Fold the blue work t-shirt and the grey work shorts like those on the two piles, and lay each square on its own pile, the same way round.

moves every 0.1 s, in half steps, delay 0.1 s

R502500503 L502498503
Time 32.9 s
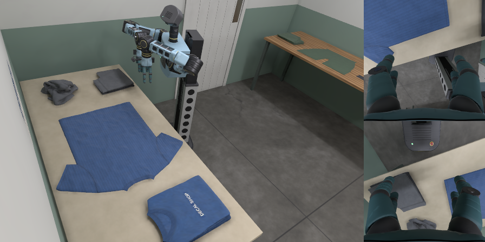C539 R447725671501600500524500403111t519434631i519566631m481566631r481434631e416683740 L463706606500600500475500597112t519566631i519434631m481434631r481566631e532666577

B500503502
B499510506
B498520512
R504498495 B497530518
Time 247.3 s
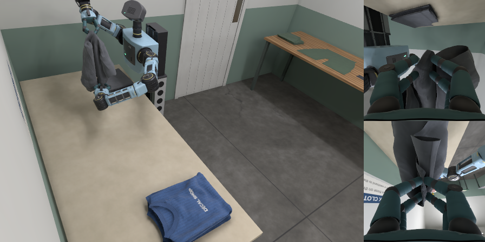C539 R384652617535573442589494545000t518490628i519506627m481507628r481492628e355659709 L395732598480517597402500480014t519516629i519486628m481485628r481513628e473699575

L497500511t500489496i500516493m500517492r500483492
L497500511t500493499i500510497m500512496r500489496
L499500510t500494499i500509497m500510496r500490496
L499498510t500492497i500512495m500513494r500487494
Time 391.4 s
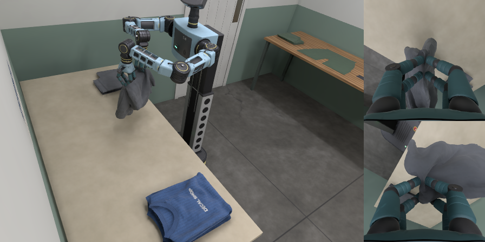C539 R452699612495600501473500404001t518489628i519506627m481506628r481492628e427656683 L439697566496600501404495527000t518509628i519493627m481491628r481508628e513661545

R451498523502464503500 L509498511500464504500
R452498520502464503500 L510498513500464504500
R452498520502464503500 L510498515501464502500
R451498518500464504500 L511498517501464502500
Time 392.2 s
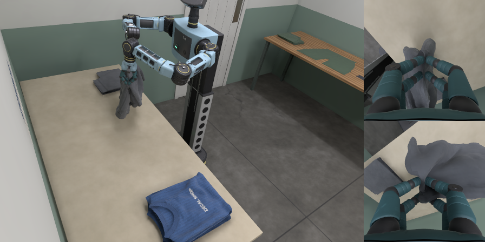C539 R436699618492600499510500401001t518489628i519506627m481506628r481492628e426656692 L441697570492600499401492490000t518509628i519493627m481491628r481508628e515662544

R450498509500464504500 L511498524500464504500e499488498
R450498509500464504500m500465471 L509496525500464504500e499486498
R451498507498462505500 L510496526500462504500
R453498506498462505500 L509498529499462503500
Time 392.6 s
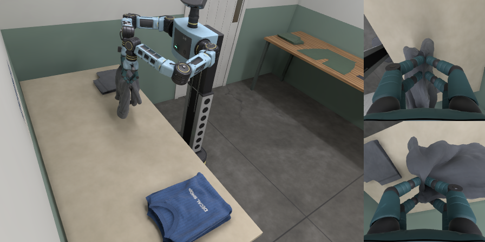C539 R427699619491600497533500405000t518489628i519506627m481505627r481492628e426656697 L442697574490599497406490467000t518509628i519493627m481491628r481508628e515661544

R452498504497462504500e500494516 L510498531497462504500
R453498501497462504500 L509498532497462504500
R453498501497462504500 L509498532497462504500
R461498499498468505500 L507498528499468503500e487490510
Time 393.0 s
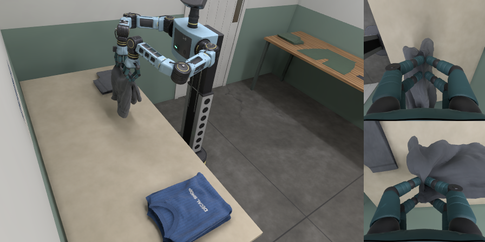C539 R419699620490599494550500413000t519489628i519506627m481505627r481492628e426655699 L443697578489599494414488450000t518509628i519493627m481491628r481508628e514661545

R470498500499474503500 L506498524499474503500e491482505
R484498500499484503500
hold
hold
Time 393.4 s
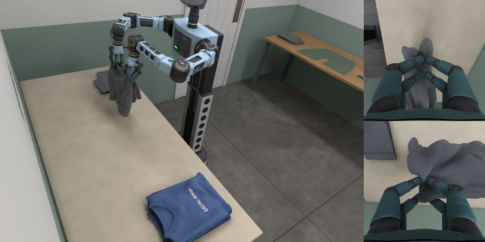C539 R413700619490599491563500423000t519489628i519506627m481505627r481492628e426656700 L444697582489599491423486437000t518509628i519493627m481491628r481508628e513659546

hold
hold
R503498501
hold
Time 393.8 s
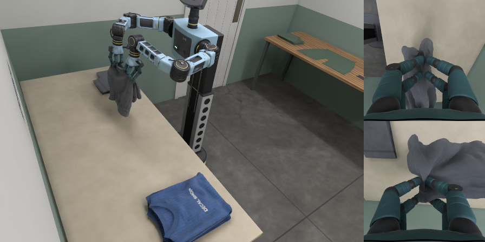C539 R413699619489599491564500423000t519489628i519506627m481505627r481492628e426656700 L444697582489599491424486437000t518509628i519493627m481491628r481508628e513659546

R503498498 L504500500
hold
hold
hold
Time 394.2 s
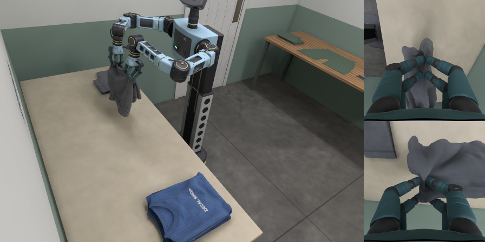C539 R413699619489599491564500423000t519489628i519506627m481505627r481492628e426656699 L444697582489599491424486437000t518509628i519493627m481491628r481508628e513659546

hold
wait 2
B500495499
B499487498
B498478498
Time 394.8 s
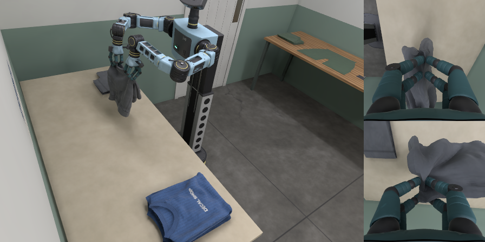C539 R413699620489599492564500423000t519489628i519506627m481505627r481492628e425656702 L443698583489599492423486437000t518509628i519493627m481491628r481508628e512659548

L499496510497498499500 B497469497
B496460495
R500498509 B495453494
B494448493
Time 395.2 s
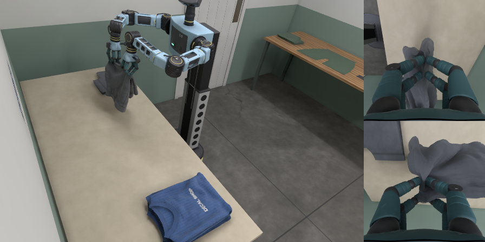C539 R404699637489599491562500422000t519489628i519506627m481505627r481492628e418656718 L435697599489599491423486438000t518509628i519493627m481491628r481508628e503659563

L502498503500500500500 B494443493
B494440493
B494437493
B494437492
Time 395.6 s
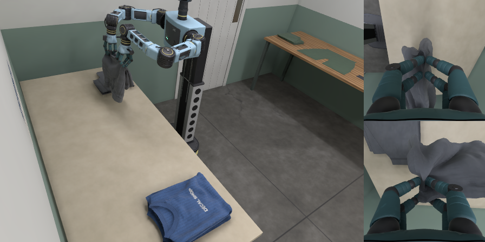C539 R393699663489599492561500421000t519489628i519506627m481505627r481492628e408656743 L423697625489599491422486439000t518509628i519493627m481491628r481508628e490659586

B494437492
L503498501 B494439492
B494443493
B495448494
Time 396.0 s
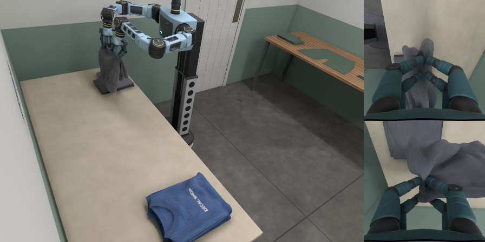C539 R382699687489599492559500419000t519489628i519506627m481505627r481492628e401656763 L411697649489599491420486441000t518509628i519493627m481491628r481508628e479659605

B495454494
B496461495
B497469496
B498477497
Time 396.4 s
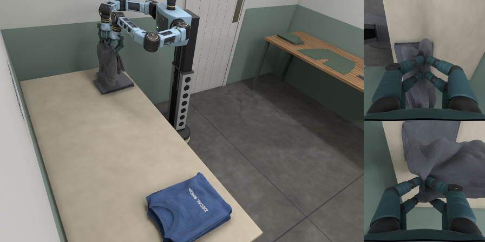C539 R374699708489599492558500418000t519489628i519506627m481505627r481492628e393656787 L402697669489599491419486442000t518509628i519493627m481491628r481508628e468659627

B499486498
hold
hold
hold
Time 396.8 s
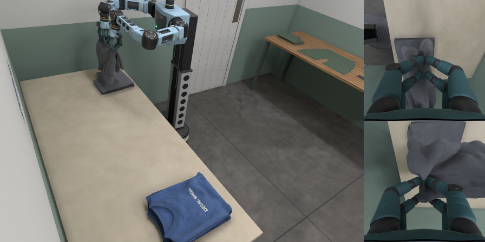C539 R373699712489599492558500418000t519489628i519506627m481505627r481492628e391656790 L401697672489599492419486443000t518509628i519493627m481491628r481508628e467659630

hold
hold
hold
hold
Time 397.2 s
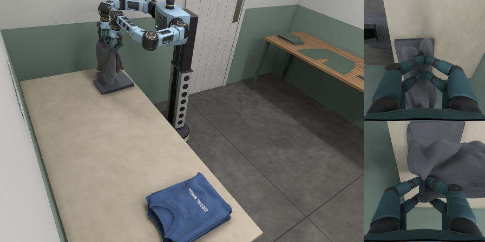C539 R373699711489599492558500418000t519489628i519506627m481505627r481492628e391656791 L401697672489599492419486443000t518509628i519493627m481491628r481508628e466659631

hold
hold
hold
hold
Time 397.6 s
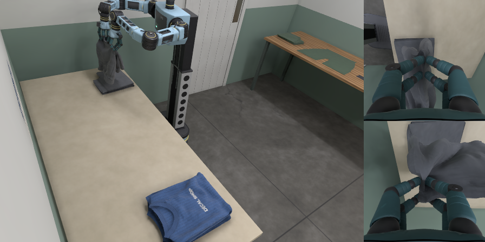C539 R373699711489599492558500418000t519489628i519506627m481505627r481492628e391656791 L401697672489599492419486443000t518509628i519493627m481491628r481508628e466659631

hold
hold
hold
hold
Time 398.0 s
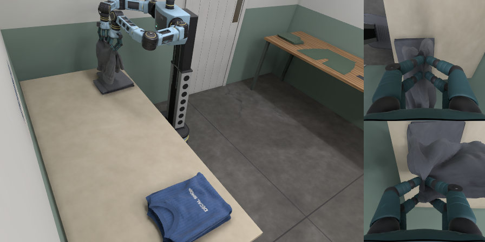C539 R373699711489599492558500418000t519489628i519506627m481505627r481492628e391656791 L401697672489599492419486443000t518509628i519493627m481491628r481508628e466659631

hold
hold
hold
hold
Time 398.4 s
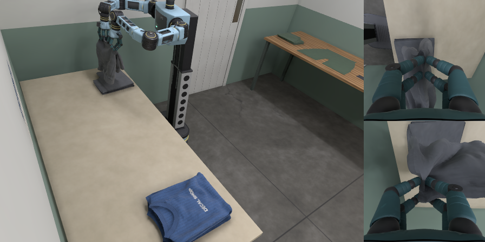C539 R373699711489599492558500418000t519489628i519506627m481505627r481492628e391656791 L401697672489599492419486443000t518509628i519493627m481491628r481508628e466659631

hold
hold
hold
hold
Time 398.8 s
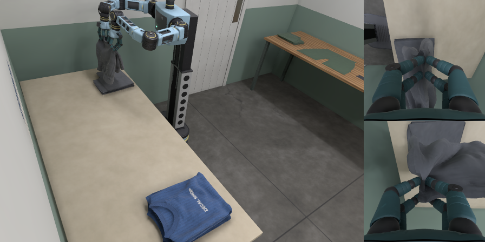C539 R373699711489599492558500418000t519489628i519506627m481505627r481492628e391656791 L401697672489599492419486443000t518509628i519493627m481491628r481508628e466659631

hold
hold
hold
hold
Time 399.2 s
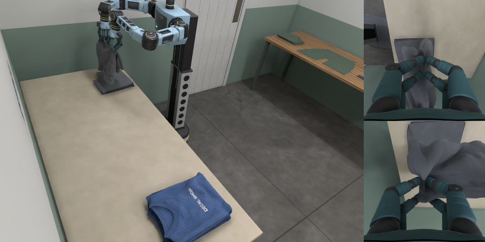C539 R373699711489599492558500418000t519489628i519506627m481505627r481492628e391656791 L401697672489599492419486443000t518509628i519493627m481491628r481508628e466659631

hold
hold
hold
hold
hold
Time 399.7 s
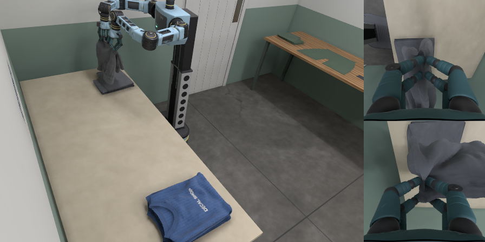C539 R373699711489599492558500418000t519489628i519506627m481505627r481492628e391656791 L401697672489599492419486443000t518509628i519493627m481491628r481508628e466659631

hold
Re500494500 L502498499e502490499
R495498496499500503500 L495498496499500503500e500490500
R486498492498500505500 L488498491497500504500e497494504
R475500484495498507500 L475500484495500507500e496496505
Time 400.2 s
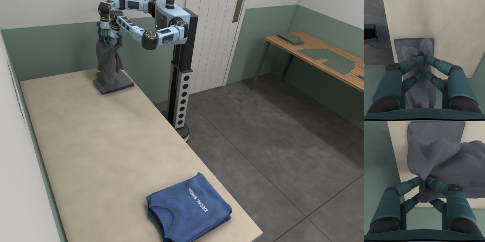C539 R372699711488599492558500418000t519489628i519506627m481505627r481492628e391655790 L400697672488599492419486443000t518509628i519493627m481491628r481508628e466657631

R465498478492498511500 L466498480494500510500e494494506
R460498477491498512500 L461500476491500512500e494494506
R459496475491500512500 L460498474491500512500e491500509
R459496475491500512500 L460496474492498514500e490500510
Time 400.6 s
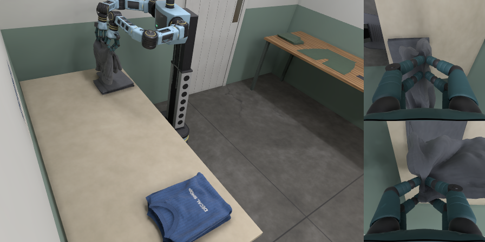C539 R366700708483598488558500419000t519489628i519506627m481505627r481492628e391655788 L394698668484598488420480443000t518509628i519494627m481491628r481508628e465657632

R461498476492500511500 L461498476493498513500e490498510
R462500477492500511500 L464500476492500511500
R464498476492500511500 L464498476492500511500
R465498478492500511500 L465498478492500511500
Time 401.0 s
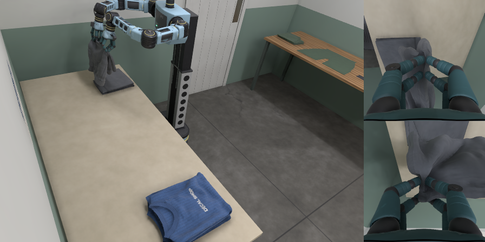C539 R360700704478596484558500419000t519489628i519506627m481505627r481492628e391655786 L388698664478596485422473444000t518509628i519494627m481491628r481508628e464657633

R466500480492498511500 L466498480492500511500
R469500481492498511500 L469500481492500511500
R470500480494500510500 L470500482492500511500
R471500482494500510500 L471500482494500510500
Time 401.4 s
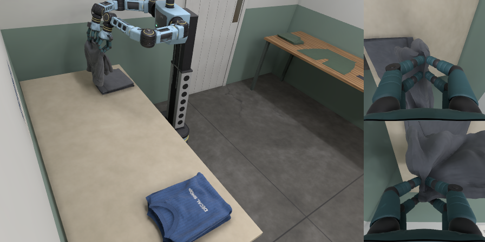C539 R353700700473594480558500419000t519489628i519506627m481505627r481492628e391656783 L381698660472594480423466445000t518509628i519494627m481491628r481508628e463656634

R472500483494500510500 L473500481494500510500
R472500483493500508500 L473502481493500508500
R472502483495500507500 L473502481493500508500
R472504483495500507500 L472504483493500508500
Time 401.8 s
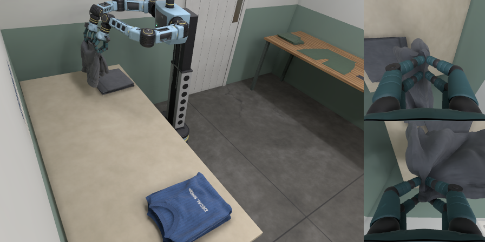C539 R348700696468592477558500419000t519489628i519506627m481505627r481492628e391657781 L376698657468592477425461447000t518509628i519494627m481491628r481508628e462656636

R472504483496500509500 L472504483495500507500
R472506483496500509500 L472506483495500507500
R474506482495500507500 L474508482495498507500
R475508484495500507500 L475508484495500507500
